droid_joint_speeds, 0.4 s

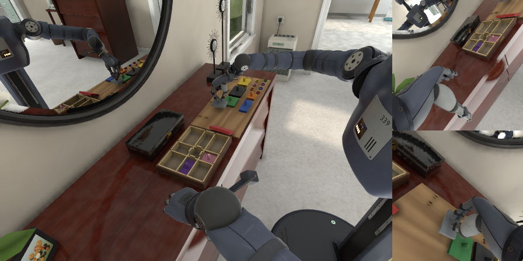R joints 27 69 -26 101 50 -66 38, 547 -458 860, 0 0 -100, 96 -27 0, 7, tips 15 34 124, 24 56 125, 7 56 125, -10 42 57, -22 41 52. L joints 101 63 -101 109 -90 51 -173, 539 225 951, 0 0 -100, -77 64 0, 96, tips 15 12 123, 21 -106 124, 4 -106 125, -13 -107 122, -28 -104 102. Torso joints 628. Base. Camera 443 475 1461, 19 -73 -65, -98 -18 -9

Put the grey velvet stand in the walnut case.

[0.50, -0.54, -0.25, 0.10, -0.43, -0.62, 0.20, 1.00, 0.000, 0.003, -0.001, -0.001, -0.004, 0.000, 0.000, -0.003, -0.001, 0.000, 0.000, 0.000, 0.000, 0.000, 0.000, 0.00, 0.00, 0.00, 0.00, 0.00, 0.00, 0.00, 0.00, 0.000, 0.000, 0.000, 0.000, 0.000, 0.000, 0.000, 0.000, 0.000, 0.000, 0.000, 0.000, 0.000, 0.000, 0.000, 0.000, 0.000, 0.000, 0.000]
